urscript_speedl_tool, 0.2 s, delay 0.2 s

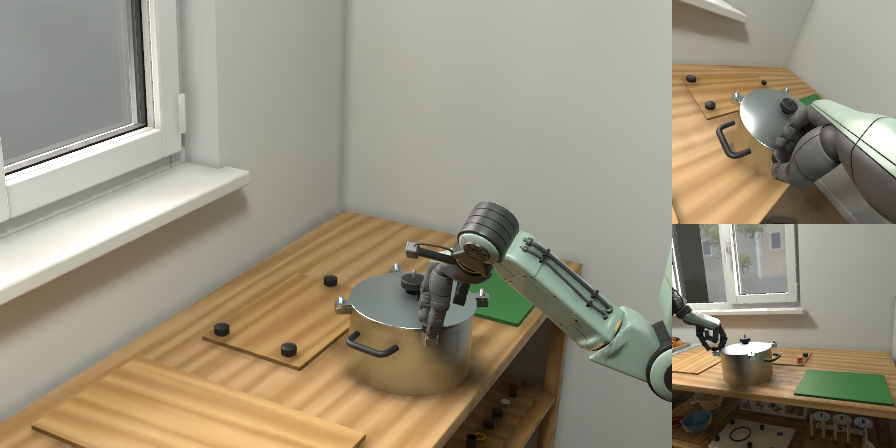R 174 723 1383, -18 98 6, 5 -5 100, 26, tips 18 33 148, 31 78 150, 8 78 150, -13 51 67. Base. Camera 1662, 1 37 93, 100 -2 0

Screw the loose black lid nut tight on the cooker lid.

speedl(in_tool([0.000, 0.000, 0.000, 0.19, -0.14, -1.35]), a=5)
rq_move(184)
set_thumb([0.000, 0.000, 0.000])
set_index([0.000, 0.000, 0.000])
set_middle([0.000, 0.006, -0.002])
set_ring([0.000, 0.000, 0.000])
set_base([0.000, 0.000, 0.00])
